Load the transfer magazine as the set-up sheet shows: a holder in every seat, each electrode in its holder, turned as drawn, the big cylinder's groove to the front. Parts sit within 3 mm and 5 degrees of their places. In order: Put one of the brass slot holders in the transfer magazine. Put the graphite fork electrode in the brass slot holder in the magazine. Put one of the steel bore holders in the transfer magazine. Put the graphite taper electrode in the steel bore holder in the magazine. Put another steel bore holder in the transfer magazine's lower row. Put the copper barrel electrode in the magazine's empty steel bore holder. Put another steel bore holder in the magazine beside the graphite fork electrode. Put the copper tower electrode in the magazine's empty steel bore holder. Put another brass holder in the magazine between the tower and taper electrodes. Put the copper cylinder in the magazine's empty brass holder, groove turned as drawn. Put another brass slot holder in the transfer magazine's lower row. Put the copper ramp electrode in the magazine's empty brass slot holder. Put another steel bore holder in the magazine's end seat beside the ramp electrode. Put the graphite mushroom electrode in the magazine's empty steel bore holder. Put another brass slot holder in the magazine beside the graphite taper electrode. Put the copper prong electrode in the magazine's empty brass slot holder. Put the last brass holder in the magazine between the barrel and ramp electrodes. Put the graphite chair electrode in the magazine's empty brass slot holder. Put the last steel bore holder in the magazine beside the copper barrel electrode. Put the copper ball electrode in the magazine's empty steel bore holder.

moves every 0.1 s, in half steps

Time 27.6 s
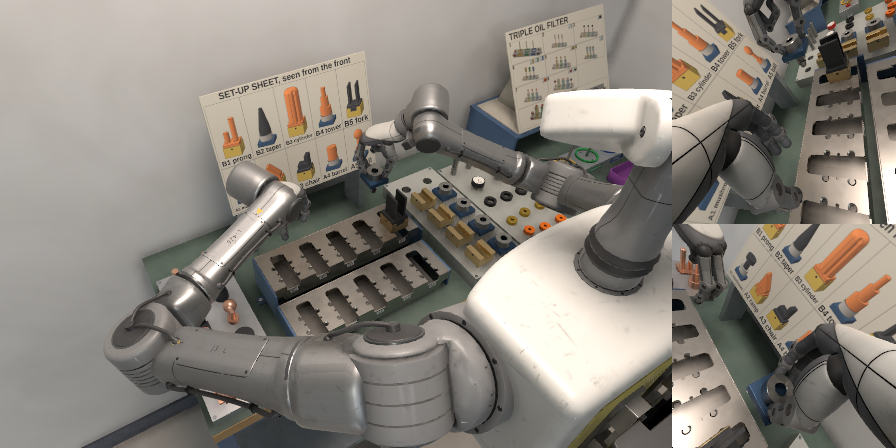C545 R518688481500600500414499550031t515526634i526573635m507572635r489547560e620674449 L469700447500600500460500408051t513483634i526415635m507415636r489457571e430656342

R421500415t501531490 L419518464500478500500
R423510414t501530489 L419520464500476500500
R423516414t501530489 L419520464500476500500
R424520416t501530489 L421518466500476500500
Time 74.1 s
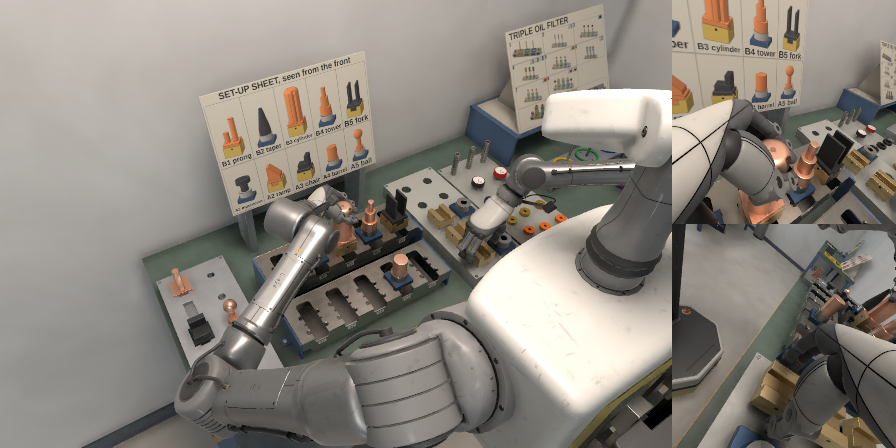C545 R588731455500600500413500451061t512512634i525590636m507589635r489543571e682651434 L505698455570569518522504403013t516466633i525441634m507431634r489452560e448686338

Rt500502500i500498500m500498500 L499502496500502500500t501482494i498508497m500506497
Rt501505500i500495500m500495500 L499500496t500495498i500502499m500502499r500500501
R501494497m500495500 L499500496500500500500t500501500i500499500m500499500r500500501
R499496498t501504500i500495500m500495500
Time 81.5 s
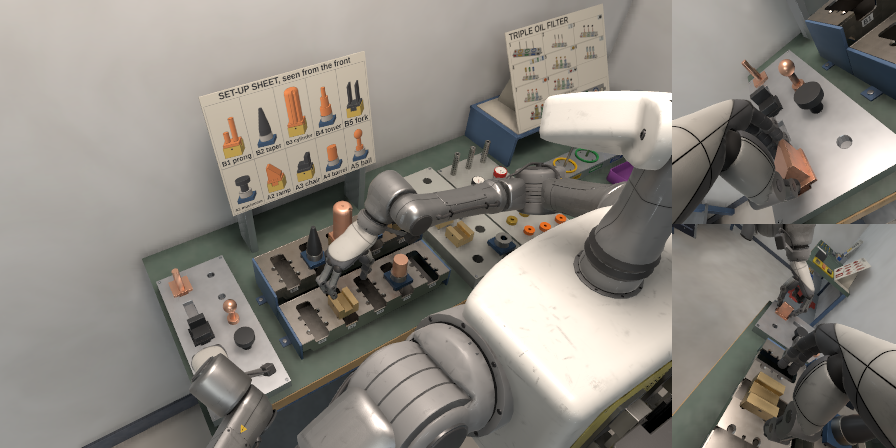C545 R504712416501600500412501453067t512509634i526592636m507592636r489544571e608675449 L438735369500600500550500413032t515474634i525425635m507425635r489456565e442665261

R563458528500514500500 L504470499t503470490r500499497
R570464531500516500500 L504456499t502470490r500499497
R572470534499516498500 L509442503500506500500t502470490e474456505
R572476537499518498500 L520434513500518500500t502470490r500499498e467446512
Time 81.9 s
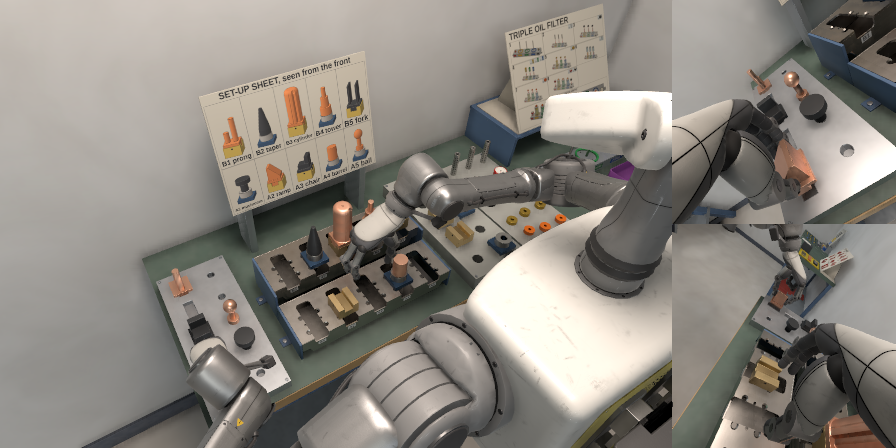C545 R518705423501600500407501463067t512509634i526592636m507592636r489544571e623671451 L439727370500600500548500412032t515474634i525425635m507425635r489455562e439660261

R572482541500518500500 L530438521500536500500t502470490e462436522
R572488544500518500500 L540454529500554500500t502470490r500498499e460436531
R571492547500518500500 L547466532500566500500t502470490e458434539
R569496548500518500500 L549474535502570499500t502470490e459438551
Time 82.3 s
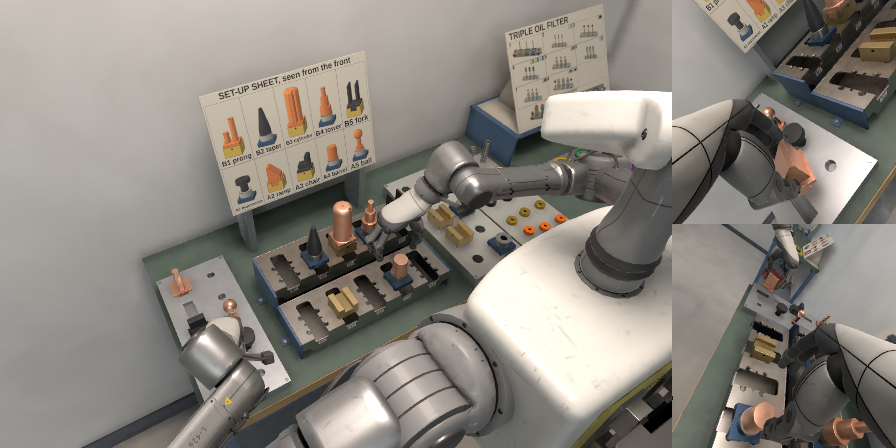C545 R532703433500600499403500476067t512509634i526592636m507592636r489544571e640667450 L447719376499600499511500401032t515474634i525425635m506425635r489453560e432648266

R569500548502518499500 L549476535502572499500t502470490e458436561
R568502549501518497500 L548478533502572499500t502470490
R565504553499518498500 L548478533502572499500t502470490
R564506554500518500500 L548480533501572497500t502470490
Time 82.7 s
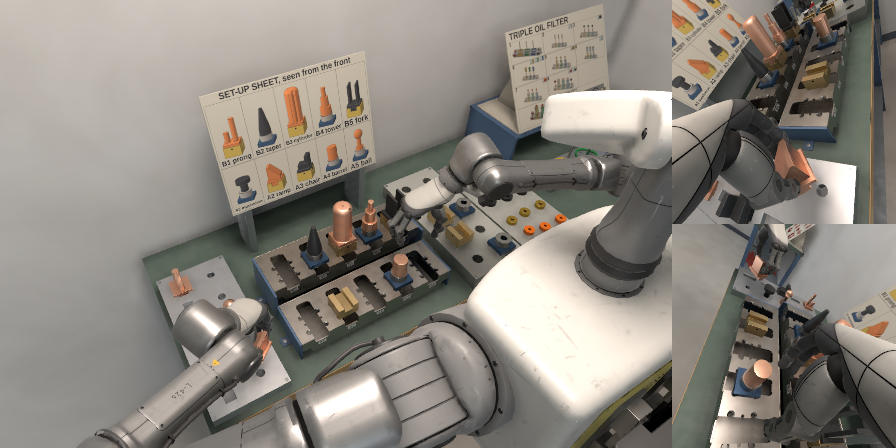C545 R545704443501600499401501489067t512509634i526592636m507592636r489544571e655663447 L457717383499600500461500408032t515474634i525425635m506425635r489453560e424637279

R562508555500518500500 L549480535499572498500t502470490
R560512556500518500500 L549480535499572498500t502470490
R560514559502516499500 L550480537499572498500t502470490
R558514560503516501500 L550480537499572498500t502470490
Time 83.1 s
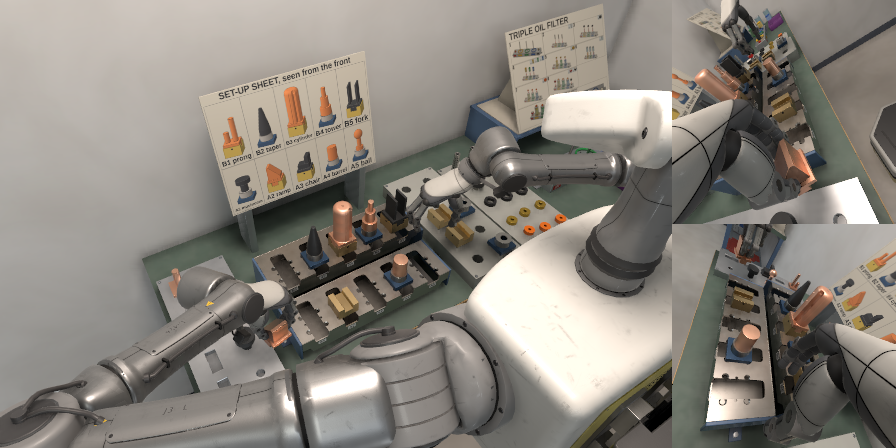C545 R556706455501600499400501501067t512509634i526592636m507592636r489544571e667657443 L466714390500600500422500438032t515474634i525425635m506425635r489453560e419632296

R555516559501518502500 L551480534500574500500t502470490
R553516559500518500500 L551480534502574499500t501470490
R551516560502516499500 L551480534499572498500t501470490
R550514563502516499500 L549482535499572498500t501470490
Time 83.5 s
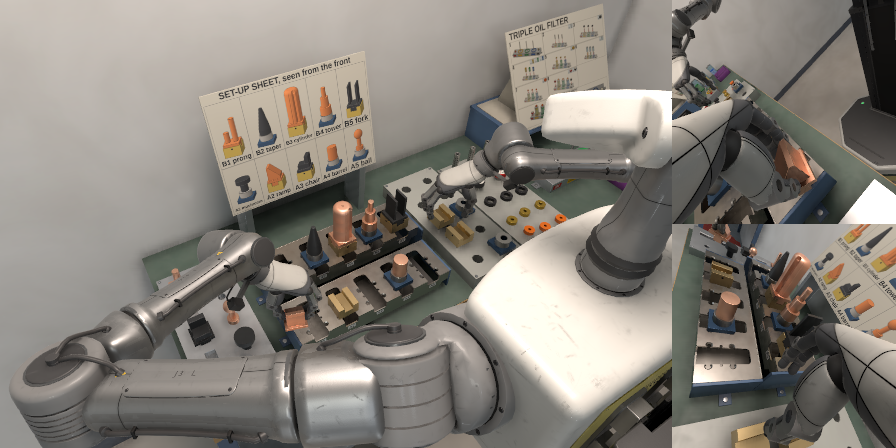C545 R567710468501600500401501513067t512509634i526592636m507592636r489544571e674653439 L476711397500600500401500484032t515474634i525425635m506425635r489453560e419635316

R549514564500516500500 L550482537500572500500t501470490
R549514564500516500500 L550482537500572500500t501470490
R547514565503518501500 L551482534498574501500t501470490m500515495
R544516564503516501500 L550482532498574501500t501470490
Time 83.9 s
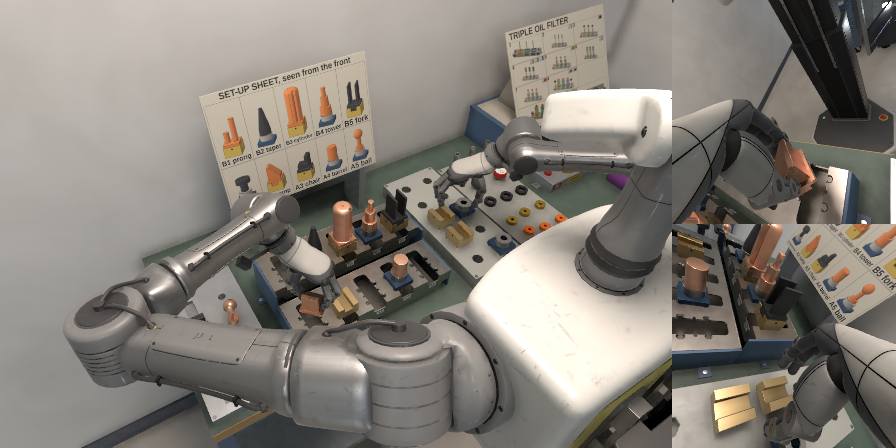C545 R576713482500600500403500525067t512509634i526592636m507592636r489544571e678650437 L485709404500600500406500535032t515474634i525425635m507425635r489453560e423640338

R541518564502516499500 L551482534498572501500t501470490
R539520563502514499500 L549484535498572501500t501470490i499516495e555500617
R534526556502512499500 L548488533500570500500t501470490e559500609
R528530546501508502500 L547496532500566500500t501470490e561500598
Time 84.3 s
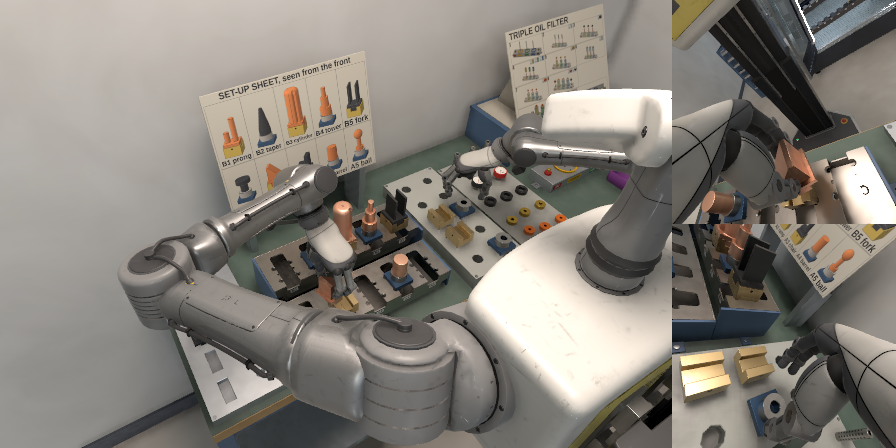C545 R584719495501600499406501533067t512509634i526592636m507592636r489544571e678650437 L495707411501600500434500575032t515474634i526426635m507425636r489453560e433641360

R517532530 L541506526500552500500t501470490
R509528513502502499500 L528522518500530500500t501470490
R503520501 L513526506501512502500t501470490
R498508494 L503514498t501469490i498515496
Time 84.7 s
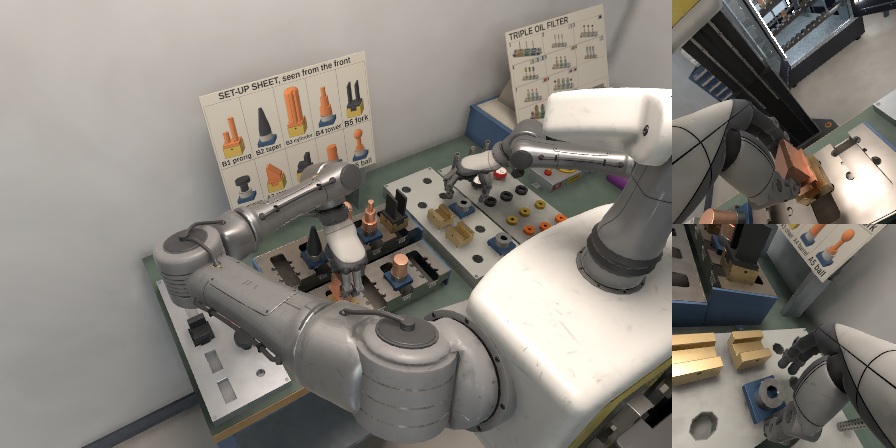C545 R586724499500600499406501534067t512509634i526592636m507592636r489544571e676653437 L500712415500600499450501587032t515474634i526426635m508425636r489453560e442644370

R498500494 Lt501470490
Lt501470490
L501494497500500500500t501470490
Lt501470490
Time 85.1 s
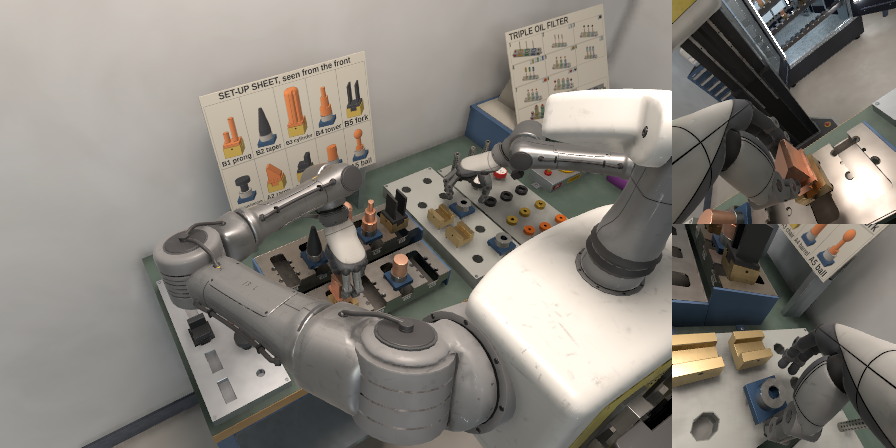C545 R586724498501600500406501534067t512509634i526592636m507592636r489544571e676654437 L500712415500600499450500587032t515474634i526426635m508425636r489453560e442644370

L501494497t501470490
R497496495 Lt501470490
Lt501470490
Lt502470490
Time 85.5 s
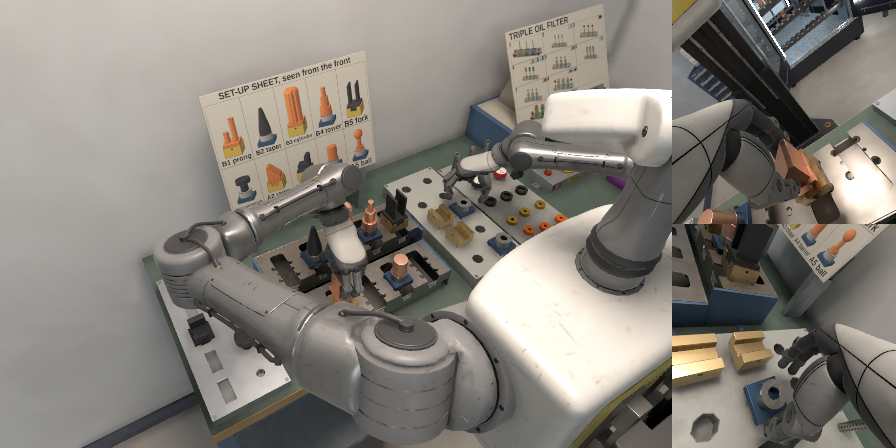C545 R585724498501600500406501534067t512509634i526592636m507592636r489544571e676654437 L500712415500600499450500587032t515474634i526426635m508425636r489453560e442644370

Lt502470490
Lt502470490
R499498498t500502500m500498500 Lt502470490
R498508497t501505500i500496500m500495500 L499496496502498499500t502470490
R498520497501500502500 L500500493502496499500t502470490
R499526496t501505500i500496500m500495500 L500512493503496501500t502470490
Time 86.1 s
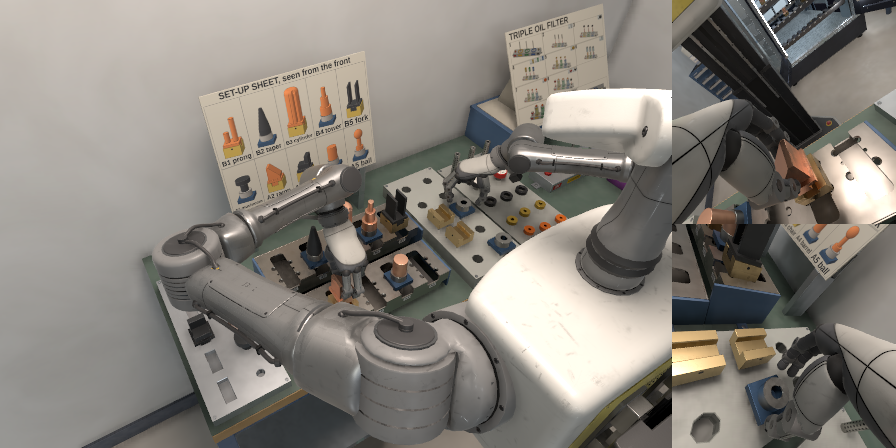C545 R585727498500600500406500534058t513514634i526588636m507588636r489544571e676655437 L500713415500600500449500586032t515474634i526426635m508425636r489453560e441644370

R501524497t501504500i500495500m500495500 L498524494t502470490
R499514498t500502500i500499500m500498500 L499526496t502470490
Rt500510499i499495499m499495499r500500499 L501520497t502470490
Rt500501500i500498500m500499500r500499500 L501510497t502470490
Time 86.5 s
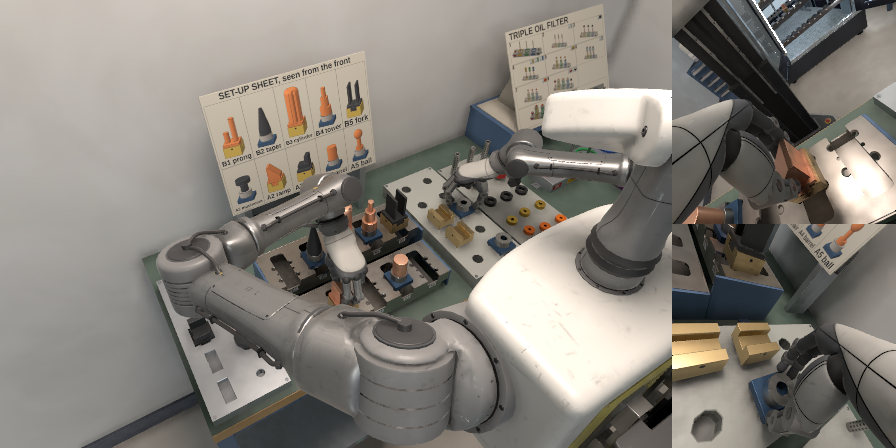C545 R585730499500600500406500534046t514521634i525583635m507582635r489544571e675657437 L500719415500600501448499586032t515474634i526426635m508425636r489453560e442648369

R499496496t500504500i500496500m500497500 L499500496t502470490m499516494
Rt499497500i500501500m500502500r500500501 Lt502470490
Ri500501500 Lt502469490
Rt500500501i500498500m500498500 L498502497t502475493i498512497m499512496
Rt501504500i500495500m500495500 L499500496t500490498i499505499m499505499
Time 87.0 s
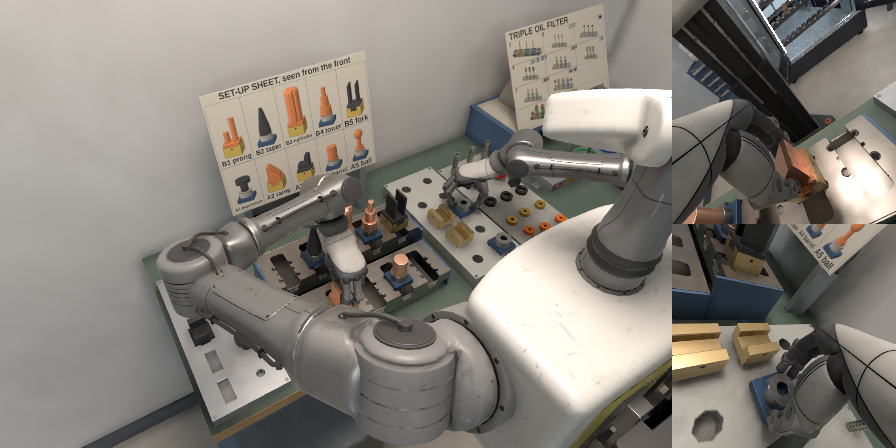C545 R585730498500600500406500534048t513519634i526583635m507583635r489544571e675657437 L500719415500600501448499586032t515474634i526426635m508425636r489453560e442648369

R501494497t501505500i500495500m500495500 Lt500501500i500499500m500500501
Rt501505500i500495500m500495500 Lm500499500
R499496498i500495500m500495500 Li500499500
Rt501503500i500495500m500495500 L499498498t500500499i500499500m500499499
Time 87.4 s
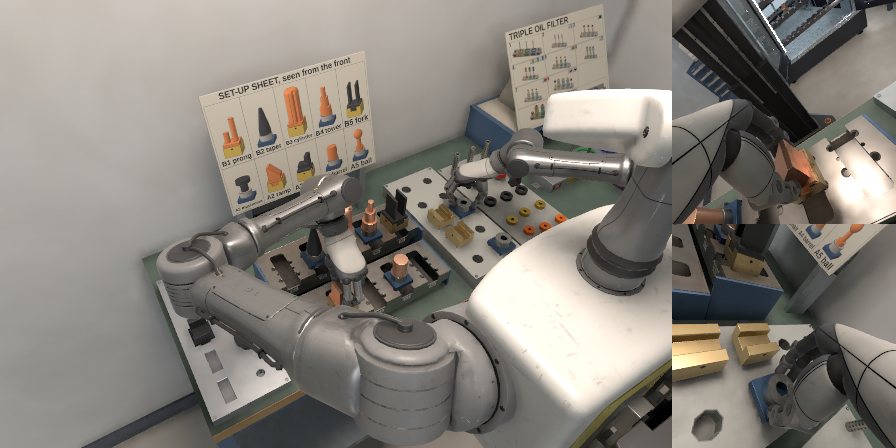C545 R585730498500600500406500534036t514524634i526576636m507576635r489544571e675657437 L500719414500600501448499586036t514476634i526424636m507424636r489453560e442648369

Rt500499500i500500499m500495500 Lt500502500i500497500m500497500
Rt500504499i500497499m500498499 L499490498t499505500i500494500m500494500r500501503
Rt501516496i499491498m500494497r500500498 L499482496t499507500i500492500m500492500r500501505
Rt502524494i498488498m500491496r500500497 L499472496t499509500i500491500m500491500r500501506
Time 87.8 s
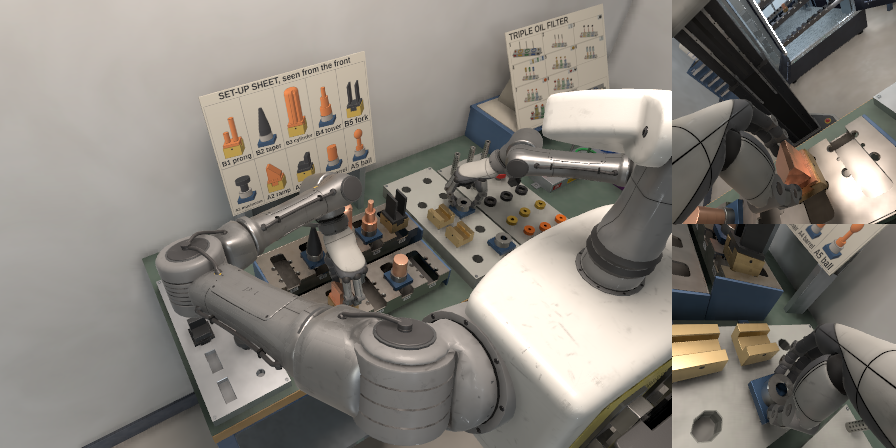C545 R585730498500600500406500534033t514525634i526575635m507574635r489544571e675657437 L500717415500600501448499586047t513481634i526418636m507418636r489454563e442647369

R499494496t502522495m500490497r500500497 L501464497i499493500m499493500r500501506
R499478496t502521494i499488497r500500497 L499454498r500502505
R498456497t502521494i499488497r500500497 L498450497r500502504
R496424498t502524493i498486496m499489496r500500497 L494452494499496498500e491470501
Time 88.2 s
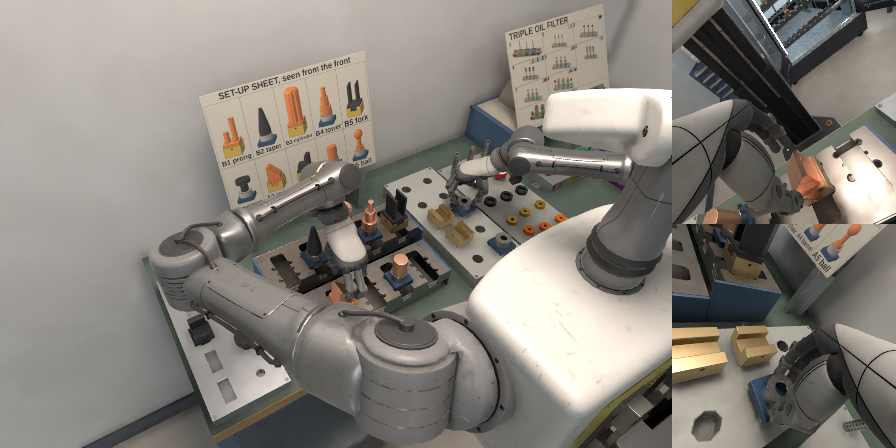C545 R585727498500600500406500535032t515526634i526575636m507573635r489544567e676655437 L500709415500600501448499586060t512487634i525411636m507411636r489456570e440643369

R493400493t502527492i498485496m499487495r500501497 L488458493499494498500
R481396479t503530490i498483495m499486494r500501497 L478468488500486500500
R463408462t503530490r500501497 L469480485500478500500
R442422444t503530490r500501497 L463490483500472500500
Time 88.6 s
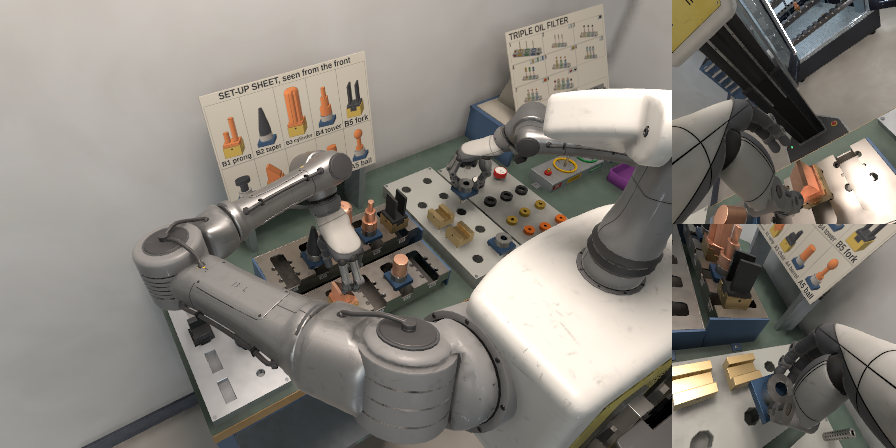C545 R582708495500600500406500535031t515527634i527574635m506573635r489545563e678647438 L496702413500600501440499580060t512487634i525411636m507411636r489457571e436638365

R430430436t503530490 L461496485500470500500
R423436429t503530490r500501498 L460502483500468500500
R422440427t503530490r500501499 L460504483499466498500
R420442425t503530490 L460508483499466498500
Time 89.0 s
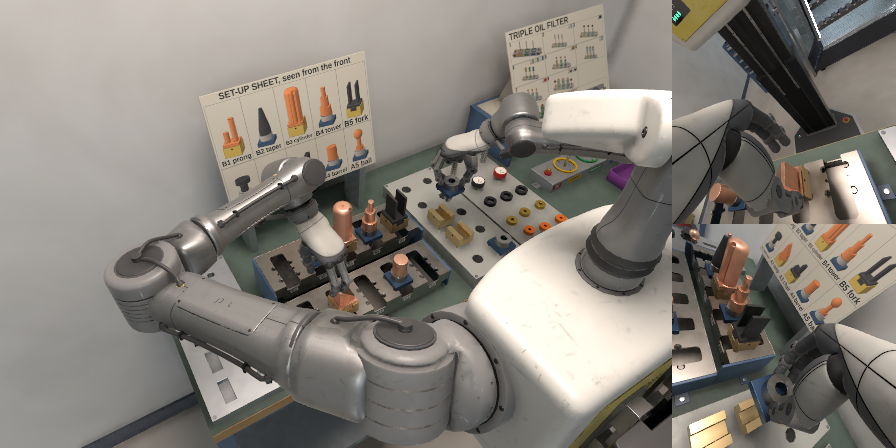C545 R567696482500600501406500535031t515527634i527574635m506573635r489546560e674647442 L488703410500600500424500565060t512487634i525411636m506411636r489457571e430638355

R420446425t503530490 L460510483500466500500
R417454423t503530490 L460512483500468500500e478496452
R414462420t503530490 L460512483500468500500
R413474418t503530490m500487495 L460514483500468500500
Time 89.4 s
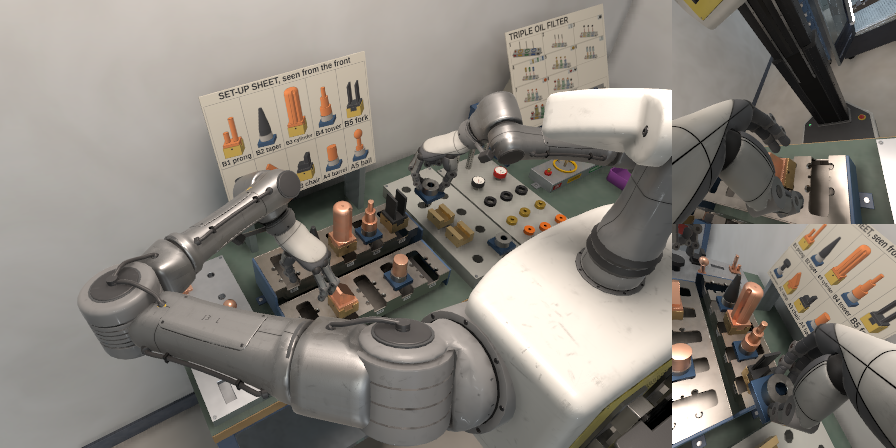C545 R550687466500600500406500535031t515527634i527574635m506573635r489546560e661652449 L480705408500600500411500545060t512487634i525411636m506411636r489457571e425637345

R413484418t502530490 L460514483502468499500
R413492418t502530490 L460514483502466499500
R412496416t502530490i497484495 L460514483501466502500
R412500416t503530490 L460516483501468502500
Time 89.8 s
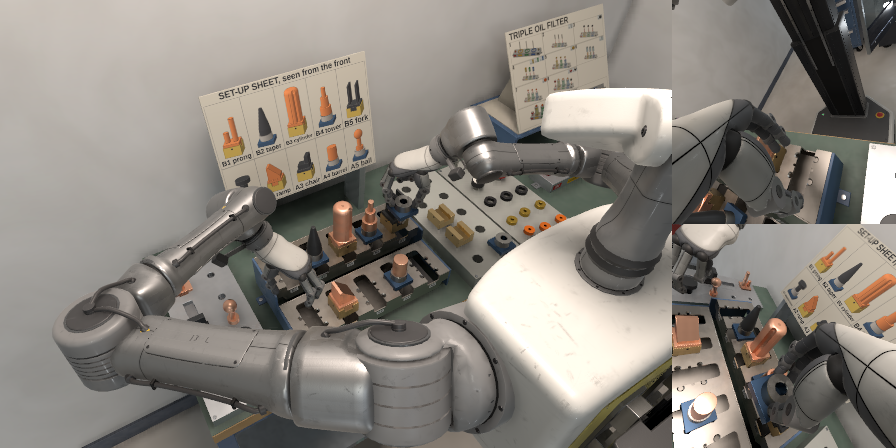C545 R532685450500600500406500535031t515527634i527574635m507573635r489546560e640661454 L472708405500600500403500523060t512487634i525411636m506411636r489457571e422637334

R413500418t503530490 L461514485500468500500
R414500420t503530490 L461516485500466500500
R414500420t503530490 L463516483500466500500
R413500418t503530490 L463516483502468499500e493494459
